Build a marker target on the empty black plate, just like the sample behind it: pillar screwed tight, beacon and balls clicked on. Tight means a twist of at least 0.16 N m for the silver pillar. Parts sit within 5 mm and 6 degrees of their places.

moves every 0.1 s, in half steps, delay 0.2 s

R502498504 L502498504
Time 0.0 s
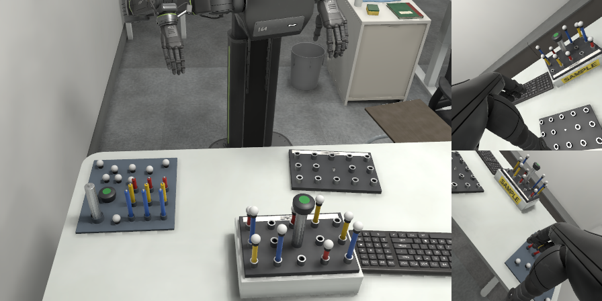C540 R463674557500600500530500405081t513490603i518589604m503589605r489590602l476588586e419664636 L566641521500600500470500595081t513510603i518411604m503410605r489410602l476412586e612608598

hold
Ri501500500r500491501l500498501
Rm501500500r500464495l502480506
Ri502500500m502500500r502447472l505455497
Rr502458456l506449473
Rr502482464l503470461
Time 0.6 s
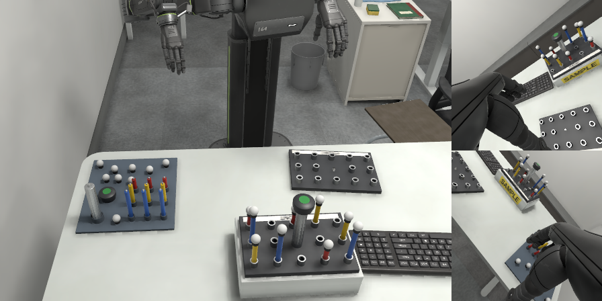C540 R463674557500600500530500405081t513490603i519589604m504589605r489563601l478574591e419664636 L566640521500600500470500595081t513510603i518411604m503410605r489410602l476412586e612608598

Rl501491470
Rl500500489
Rr500501496l501500496
R501496502 L502496504
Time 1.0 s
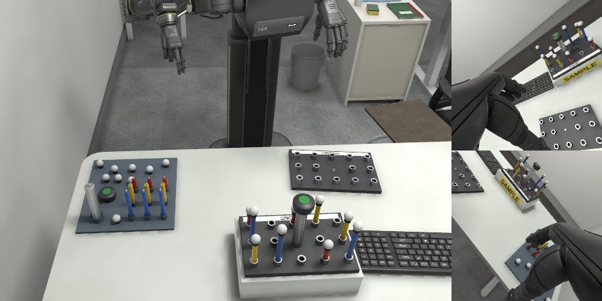C540 R463674557500600500530500405081t513489603i520589604m505589605r491533559l482532553e419664636 L566640521500600500470500595081t513510603i518411604m503410605r489410602l476412586e612608598

R501488502r500500498e499488498 L502488504e497490499
R501476502e500476500 L501476502e497478499
R501462502e500462500 L501462502e499464498
R502450504e500450500 L502450504e499452498
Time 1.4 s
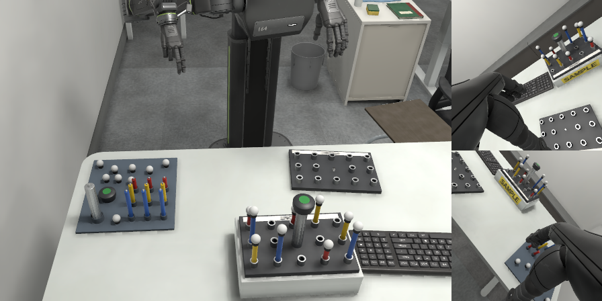C540 R463673557500600500530500405081t513489603i520589604m505589605r492534556l482532551e419663636 L566640521500600500470500595081t513510603i518411604m503410605r489410602l476412586e612608598

R502438504e498444496 L502438504e497444499
R502430504e500440494 L503430503e496440500
R503428501e500438494 L502430504e496440500
R503430501e498436494 L502432504e496440500
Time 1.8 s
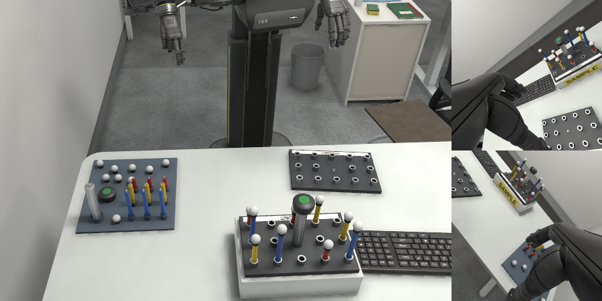C540 R463665557500600500530500405081t513489603i520589604m505589605r492533556l482532551e419656636 L566631521500600500470500595081t513510603i518411604m503410605r489410602l476412586e612601598

R501438502e499440498 L502440504e497442499
R502442504e500442500 L502442504e497444499
R502442504e500444500 L502442504e497444499
R502444504e500444500 L502444504e497446499
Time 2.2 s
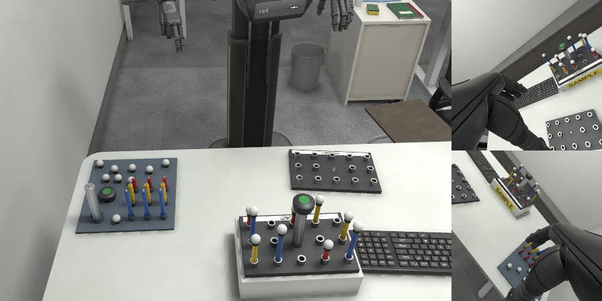C540 R463655557500600500530500405081t513489603i520589604m505589605r492533556l482532551e419646635 L566621521500600500470500595081t513510603i518411604m503410605r489410602l476412586e611591598

R502442504e499444498 L502442504e497446499
R501446502e500446500 L503446503e497448499
R501448502e500448500 L503448503e499448498
R501444502e499446498 L503444503e497446499
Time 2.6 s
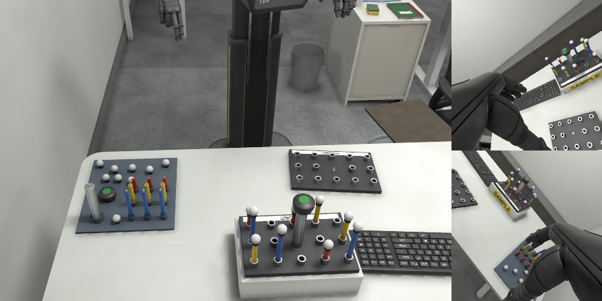C540 R463645557500600500530500405081t513489603i520589604m505589605r492533556l482532551e419635635 L566611521500600500470500595081t513510603i518411604m503410605r489410602l476412586e611580598

R502446504e500448500 L501446502e499448498
R502444504e500446500 L502444504e497446499
R502444504e500446500 L502444504e497448499
R502444504e499446498 L502446504e497448499
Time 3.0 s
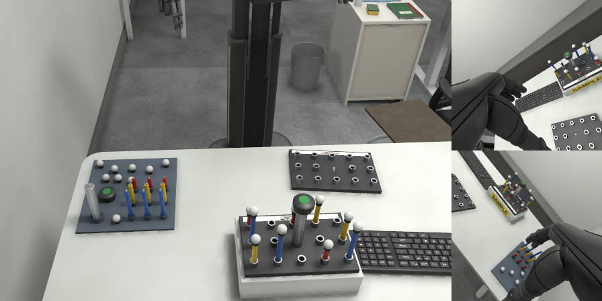C540 R463637557500600500530500405081t513489603i520589604m505589605r492533556l482532551e419629635 L566603521500600500470500595081t513510603i518411604m503410605r489410602l476412586e612573598

R503446503e499448498 L502446504e497448499
R503446503e500448500 L502448504e499448498
R502452504e502446504 L502452504e501448497
R502460504e500450506 L502460504e501454497
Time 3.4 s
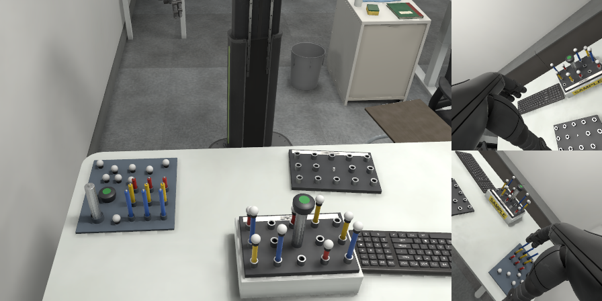C540 R463627557500600500530500405081t513489603i520589604m505589605r492533556l482532551e419618635 L566594521500600500470500595081t513510603i518411604m503410605r489410602l476412586e612562598

R502472504e500464506 L502472504e501468497
hold
hold
hold
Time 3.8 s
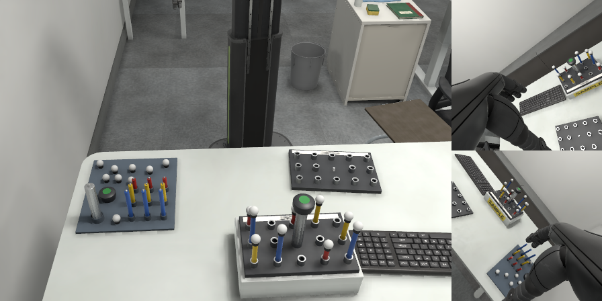C540 R463623557500600500530500405081t513489603i520589604m505589605r492533556l482532551e419612636 L566589521500600500470500595081t513510603i518411604m503410605r489410602l476412586e612557598

R501498502
L502498504
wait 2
B500497505
B501492515
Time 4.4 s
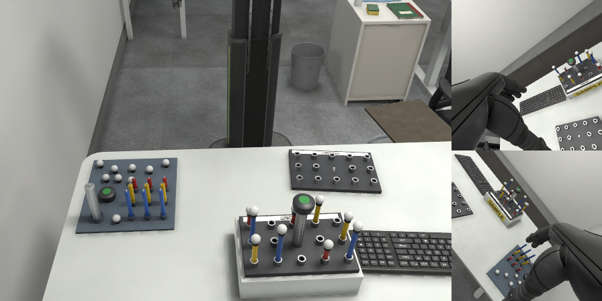C540 R463622557500600500530500405081t513489603i520589604m505589605r492533556l482532551e419611636 L566589521500600500470500595081t513510603i518411604m503410605r489410602l476412586e612556598

B502485527
B504479537
B505473547
B506469556
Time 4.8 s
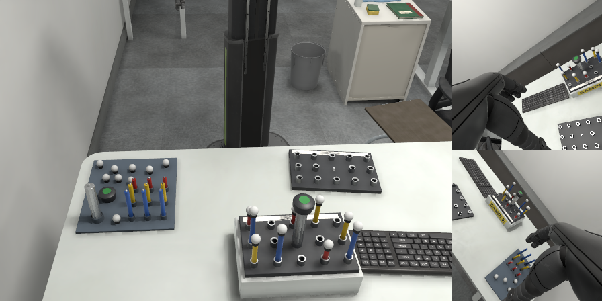C540 R466622550500600500537500407081t513489603i520589604m505589605r492533556l482532551e416611624 L571588521500600500463500593081t513510603i518411604m503410605r489410602l476412586e611556600

B506465564
B507461571
B508458575
B509457578
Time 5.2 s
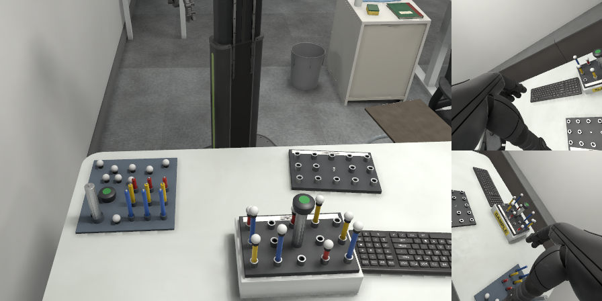C540 R473622532500600500551500414081t513489603i520589604m505589605r492533556l482532551e413611603 L582589521500600500449500586081t513510603i518411604m503410605r489410602l476412586e609556605

B509457579
B509457578
B508458575
B508460571
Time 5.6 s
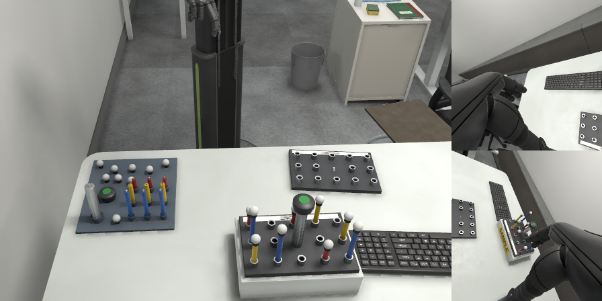C540 R488622510500600500570500429081t513489603i520589604m505589605r492533556l482532551e413611565 L597589525500600500430500571081t513510603i518411604m503410605r489410602l476412586e604556613

B507464566
B506468559
B505472550
B504477540
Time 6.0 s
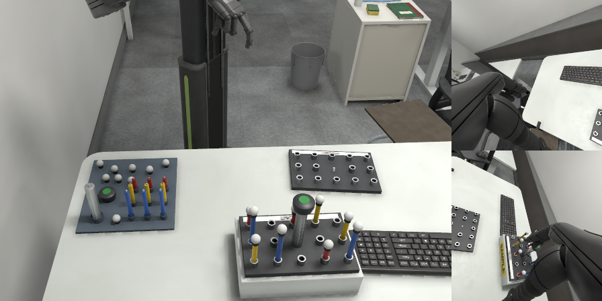C540 R506622494500600500583500445081t513489603i520589604m505589605r492533556l482532551e422611531 L609589531500600500417500555081t513510603i518411604m503410605r489410602l476412586e598556619

B502484529
B501490518
hold
hold
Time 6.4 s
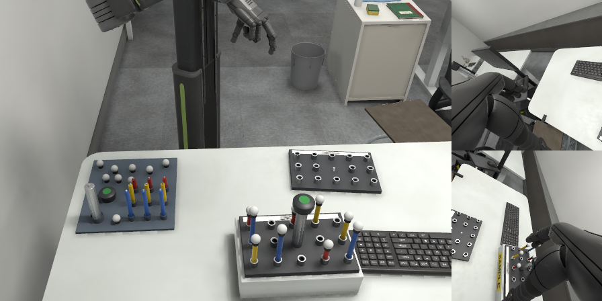C540 R517623487500600500589500454081t513489603i520589604m505589605r492533556l482532551e430611513 L615589535500600501411500546081t513510603i518411604m503410605r489410602l476412586e594556622

hold
hold
hold
hold
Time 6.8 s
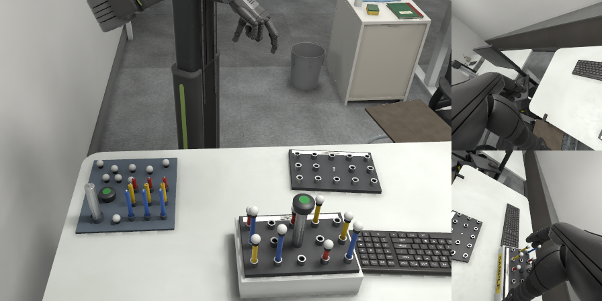C540 R518622488500600500589500455081t513489603i520589604m505589605r492533556l482532551e431611511 L616588536500600500411500545081t513510603i518411604m503410605r489410602l476412586e593556622

hold
hold
hold
R497496499
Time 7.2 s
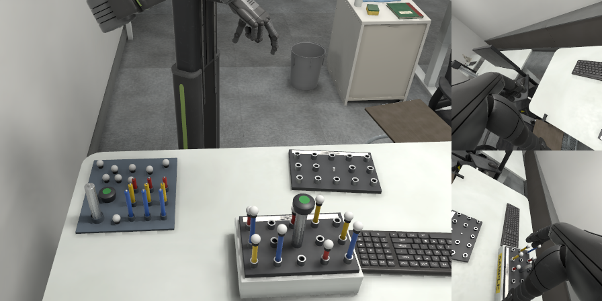C540 R517622487500600500589500455081t513489603i520589604m505589605r492533556l482532551e431611511 L616589535500600500411500545081t513510603i518411604m503410605r489410602l476412586e593556622

R486494477497504497500
R467490440493510494500
R435486395489518489500
R393488354486526486500
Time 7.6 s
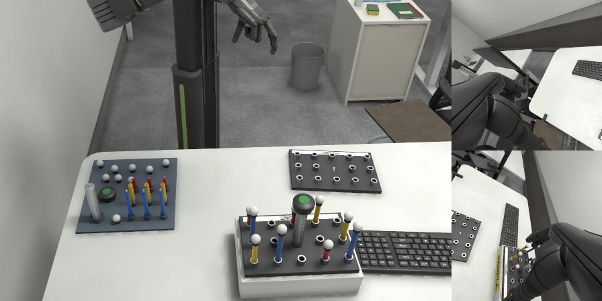C540 R517622485501600499589499454081t513489603i520589604m505589605r492533556l482532551e431611511 L616589536500600500411500545081t513510603i518411604m503410605r489410602l476412586e593556622

R339504328483536485500
R284532320482542488500e480566562
R232574335484548493500e487578568
R196622369491550499500e495584571
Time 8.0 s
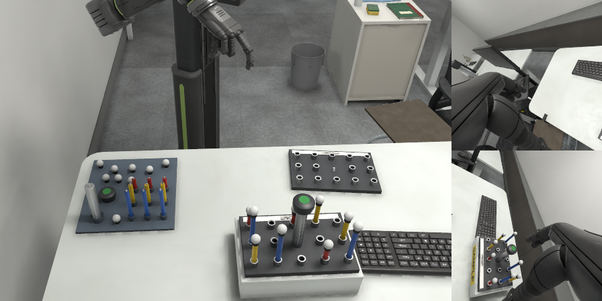C540 R499621461508599492581489442081t513489603i520589604m505589605r492533556l482532551e428617517 L616589535500600500411500545081t513510603i518411604m503410605r489410602l476412586e593556622

R183672422498548505500e501584575
R196714480506544509500e507582575
R229736535515538511500e514578570
R277736574520530511500e519570562
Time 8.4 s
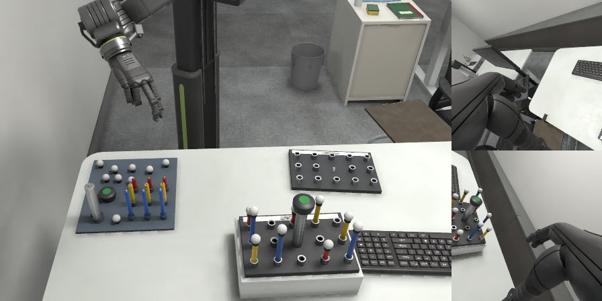C540 R452640440507599486563485424081t513489603i520589604m505589605r492533556l482532551e426629528 L615588535500600500411500545081t513510603i518411604m503410605r489410602l476412586e593556622

R334712591521522509500e519558553
R387668587518516508500e517544541
R432612567513510505500e512528525
R466560540
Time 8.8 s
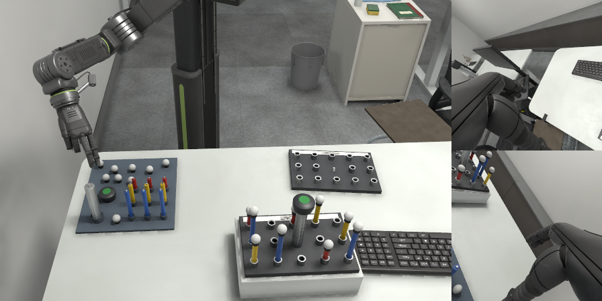C540 R417676450502600496550495414081t513489603i520589604m505589605r492533556l482532551e428641538 L615588536500600500411500545081t513510603i518411604m503410605r489410602l476412586e593556622

hold
L499500503
hold
hold
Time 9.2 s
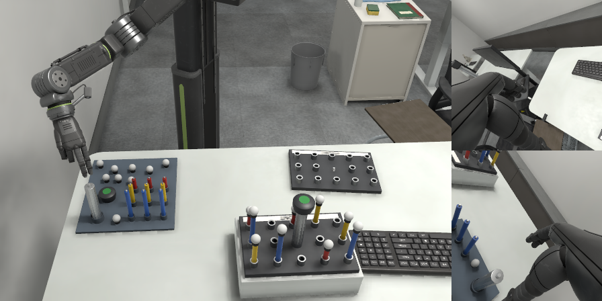C540 R411687456500600500548500412081t513489603i520589604m505589605r492533556l482532551e430645542 L616588536500600500411500545081t513510603i518411604m503410605r489410602l476412586e593556622

hold
hold
hold
R500496504
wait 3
R500516504t500503501i500494501m500497500e496496500
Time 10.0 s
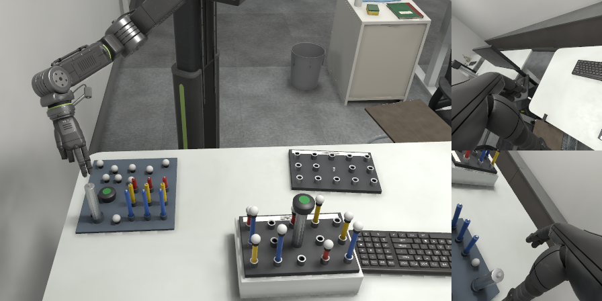C540 R411687456500600500547500412081t513489603i520589604m505589605r492533556l482532551e430645542 L616589535500600500411500545081t513510603i518411604m503410605r489410602l476412586e593556622

R500538504t500509501i500488501m500491500e496496500
R500562504t500512501i500486500m500488500
R497578503t500512500i500489500m500488500
R499582503t500511500i500489500m500488500
R499574503t500511500i500495500m500489500
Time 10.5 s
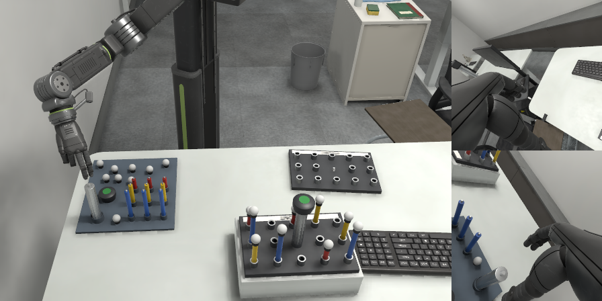C540 R411692457500600500548500412068t513498605i520577605m505581605r492533556l482532551e430644542 L616589535500600500411500545081t513510603i518411604m503410605r489410602l476412586e593556622

R502552504t500506500i500495500m500495500
Rt500504500i500498500m500496500
Rt500506499i500495499m500497499r500501499l500501499
Rt500501500i500499500m500498500
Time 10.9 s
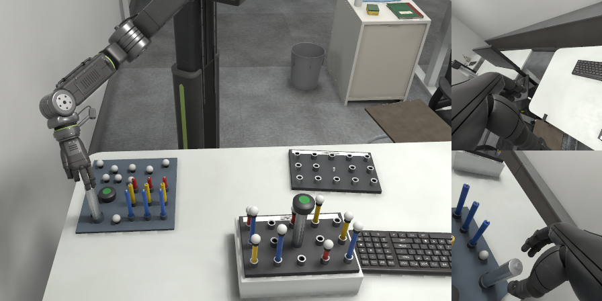C540 R411704456500600500548500412045t513511605i520567605m505568605r492533556l482532551e433647539 L616589535500600500411500545081t513510603i518411604m503410605r489410602l476412586e593556622

Rt500505500i500498500m500497500
Rt500499500i500502500m500500501
R500510500m500501500r500500501
R501528497
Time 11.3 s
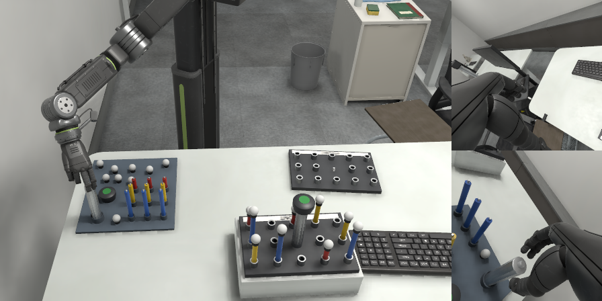C540 R411706457500600500547500412037t513515604i520564605m505565605r492534555l482533550e433648539 L616589535500600500411500545081t513510603i518411604m503410605r489410602l476412586e593556622

R503536497t500506500i500494500m500494500
R501532497t500512500i500489500m500488500
Rt500511500i500489500m500488500
R499508503t500508500i500492500m500495499
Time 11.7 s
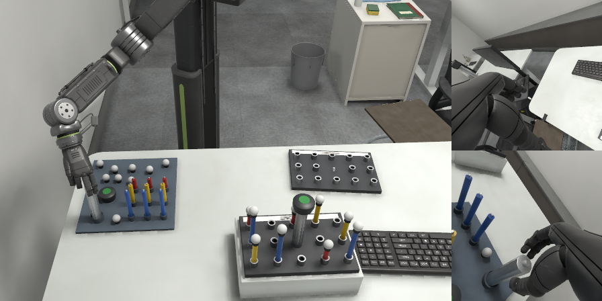C540 R412710456500600500548500412033t513517604i520562605m505562605r492534556l482533550e435648537 L616589535500600500411500545081t513510603i518411604m503410605r489410602l476412586e593556622

Rt500503499i500501500m500499499r500500499
Rt501510497i499499499m500496498r500500497l500500498
R499502503t502516495i499495498m500493497
hold
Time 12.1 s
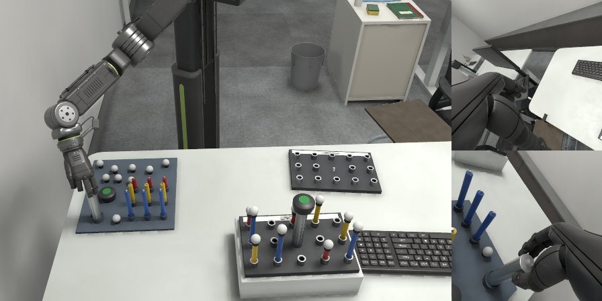C540 R412711456500600500548500412022t513522605i520557605m505557605r492534555l482533549e435648536 L616589536500600500411500545081t513510603i518411604m503410605r489410602l476412586e593556622

R501494502t501516495i499491498m500490497r500500498l501500498
R501482502r500500498
R499464503i499492498r500500498l501500498
R499440503r500500498l500500498
R500438504
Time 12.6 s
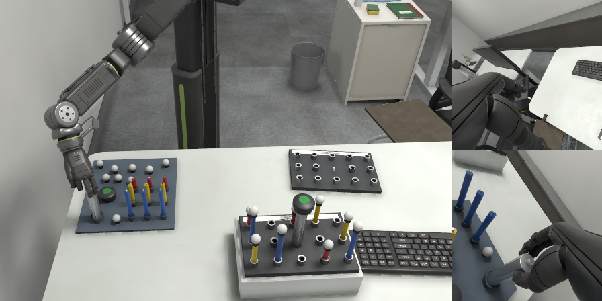C540 R412711456500600500548500412020t513523604i520556605m506556605r492534552l482533546e435648536 L616589535500600500411500545081t513510603i518411604m503410605r489410602l476412586e593556622

R500452504r500500498l500500498
hold
hold
Rt502516495r500501499l500501499
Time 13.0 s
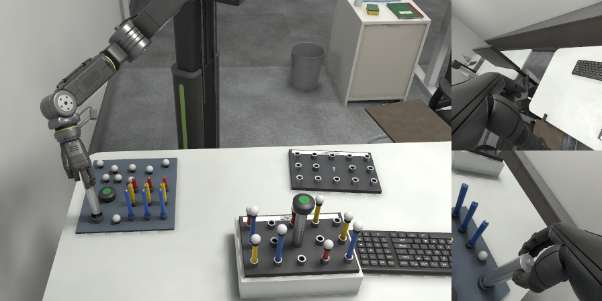C540 R412703456500600500547500412020t513523604i520556605m506556605r492534550l482533544e433647539 L616589536500600500411500545081t513510603i518411604m503410605r489410602l476412586e593556622

hold
R499492503500498500500
R502462504500496500500
R506428504500492500500r499501499l500501500
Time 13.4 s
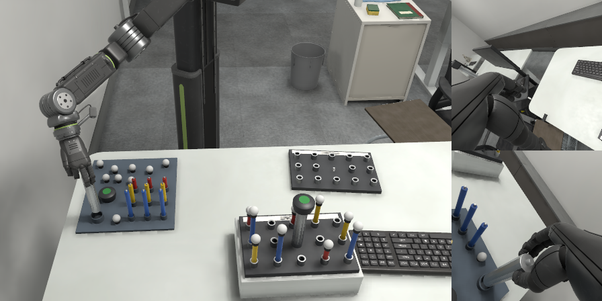C540 R412702456500600500547500412020t513523604i520556605m506556605r492535548l482534543e432647540 L615589535500600500411500545081t513510603i518411604m503410605r489410602l476412586e593556622

R528400510500480500500
R555394519500468500500e465464530
R589408528499458498500e469470536
R615428537499454498500e470470538
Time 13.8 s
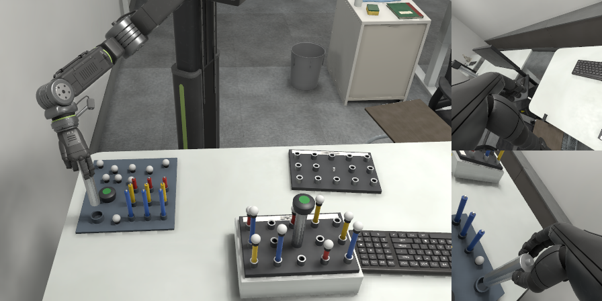C540 R413693456500600500551500414020t513523604i520556605m506556605r491535547l482535543e430644542 L616589535500600500411500545081t513510603i518411604m503410605r489410602l476412586e593556622

R632450543499452498500e476474536
R639466545501452497500
R642480546501452497500
R642490546501452497500
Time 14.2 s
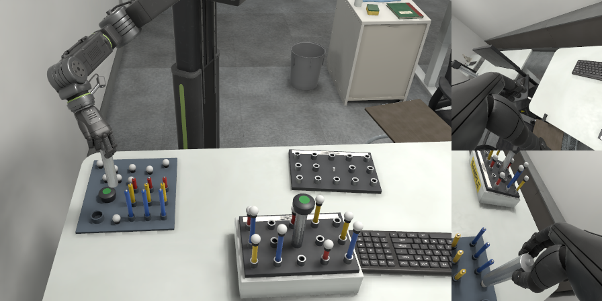C540 R429680460499600499570500429020t514523604i520556605m506556605r491536547l482535543e425640548 L615589535500600500411500545081t513510603i518411604m503410605r489410602l476412586e593556622

R644496545501452497500
R644500545501452497500e502500488
R644504545501452497500e496488480
R644508547500452496500e499490470
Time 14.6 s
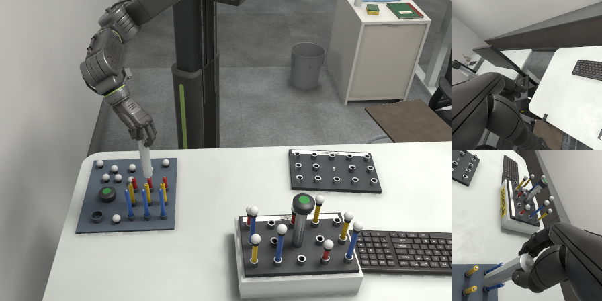C540 R452678467499600499586501449020t514523604i520556605m506556605r491536547l482535543e425640550 L616589535500600500411500545081t513510603i518411604m503410605r489410602l476412586e593556622

R644512547500452496500
R644514547499454498500
R644516545499454498500
R644518545499452498500
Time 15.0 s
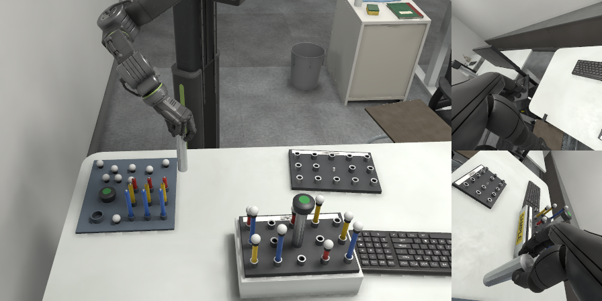C540 R475680474499600499596500473020t514523604i520556605m506556605r491536547l482535543e425639546 L616589535500600500411500545081t513510603i518411604m503410605r489410602l476412586e593556622

R641518544499452498500
R641520544501452497500
R641522544499452498500t500516495r500501499
R641522544499452498500
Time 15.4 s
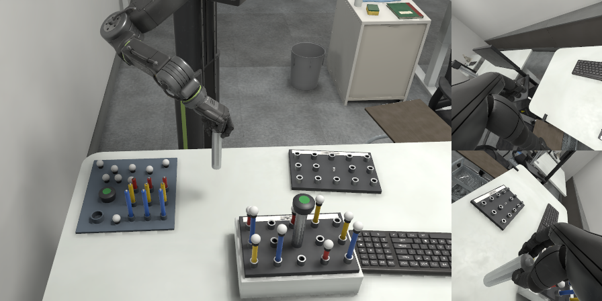C540 R498683481500600499600500499020t514523604i520556605m506556605r491536547l482535543e429641537 L616589535500600500411500545081t513510603i518411604m503410605r489410602l476412586e593556622

R641524544499454498500
R641524544498454496500
R638526543500454496500
R638528543499452498500
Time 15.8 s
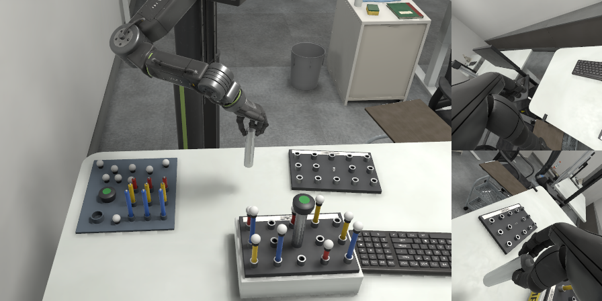C540 R521687487500600499597500525020t513523604i520556605m506556605r491536547l482535543e439643522 L616589535500600500411500545081t513510603i518411604m503410605r489410602l476412586e593556622

R638528543499452498500e626518429
R638530541499454498500e636522442
R638530541498454496500e646522455
R640532540498454496500e652514464
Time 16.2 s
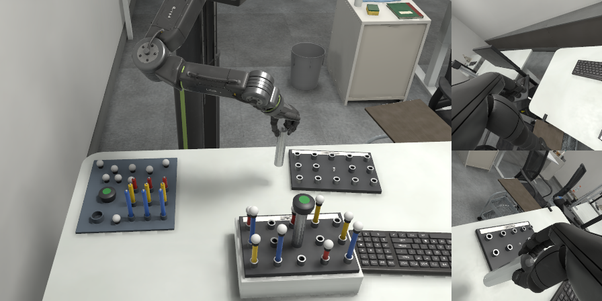C540 R546693495500600500585500553020t513523604i520556605m506556605r491536547l482535543e461647506 L616589535500600500411500545081t513510603i518411604m503410605r489410602l476412586e593556622

R640532540498452496500e658504470
R637532539498454496500e664494478
R625534537498456496500e657492494
R610532531497462497500e643490506
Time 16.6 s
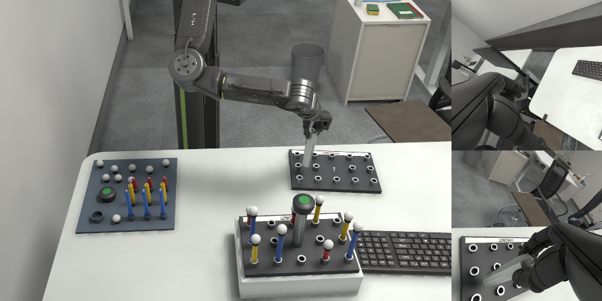C540 R566699500501600501571499570020t513523604i520556605m506556605r491536547l482535543e480649502 L616589535500600500411500545081t513510603i518411604m503410605r489410602l476412586e593556622

R574522522497474497500e601492510
R539508512
hold
R503496503499498498500
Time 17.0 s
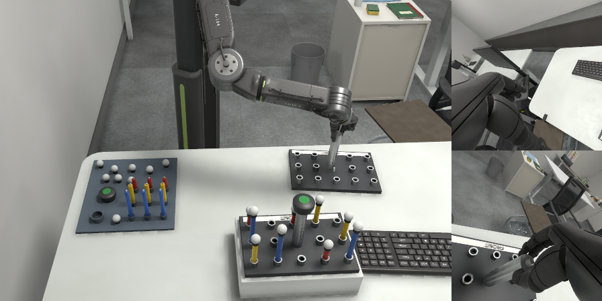C540 R585705506502600501553499585020t513523604i520556605m506556605r491536547l482535543e504647502 L616589535500600500411500545081t513510603i518411604m503410605r489410602l476412586e593556622

hold
hold
hold
R500502504
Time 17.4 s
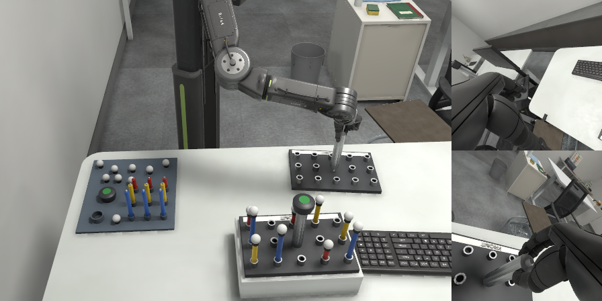C540 R586705506502600500552499585020t513523604i520556605m506556605r491536547l482535543e505647502 L615588535500600500411500545081t513510603i518411604m503410605r489410602l476412586e593556622

R500504504
R499506503
R499504503
R499504503
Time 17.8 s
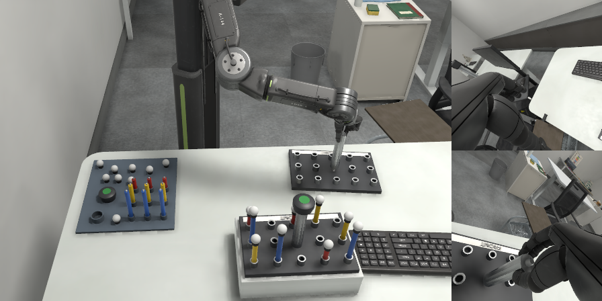C540 R586706506502600500552499585020t513523604i520556605m506556605r491536547l482535543e505648503 L616589535500600500411500545081t513510603i518411604m503410605r489410602l476412586e593556622

R500506504
R500510504
R499512503
hold
